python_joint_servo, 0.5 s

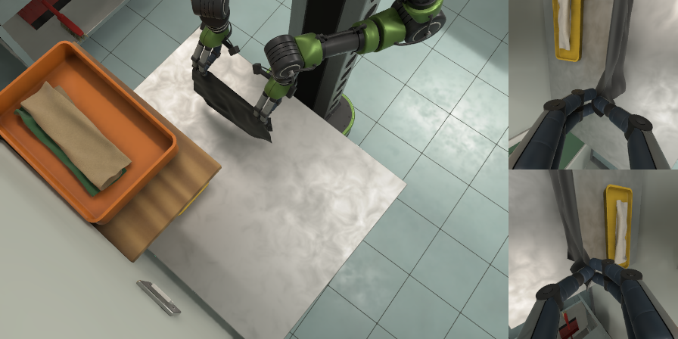R joints -28 -22 123 3 -106 29, 354 -110 1025, 56 0 -83, 83 0 56, 0, tips 0 -8 145, 12 3 147, -12 4 146. L joints -28 -23 123 3 -106 28, 353 112 1024, 56 0 -83, -83 0 -56, 0, tips 0 9 145, 12 -4 147, -12 -3 146. Torso joints 843. Base. Camera 726 415 2141, -21 -19 -96, -66 75 0
right.servo_j([-0.491, -0.391, 2.149, 0.052, -1.853, 0.501])
right.gripper.move(0.000)
right.move_thumb(0.000, -0.008, 0.145)
right.move_index(0.012, 0.003, 0.147)
right.move_middle(-0.012, 0.004, 0.146)
left.servo_j([-0.483, -0.398, 2.150, 0.054, -1.844, 0.495])
left.gripper.move(0.000)
left.move_thumb(0.000, 0.009, 0.145)
left.move_index(0.012, -0.004, 0.147)
left.move_middle(-0.012, -0.003, 0.146)
torso.move(0.843)
base.move(0.000, 0.000, 0.000)

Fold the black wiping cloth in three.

right.servo_j([-0.473, -0.377, 2.114, 0.057, -1.844, 0.483])
right.move_thumb(0.000, 0.017, 0.131)
right.move_index(0.012, -0.018, 0.135)
right.move_middle(-0.012, -0.015, 0.136)
left.servo_j([-0.468, -0.381, 2.113, 0.058, -1.837, 0.480])
left.move_thumb(0.000, -0.014, 0.132)
left.move_index(0.012, 0.015, 0.137)
left.move_middle(-0.012, 0.015, 0.136)
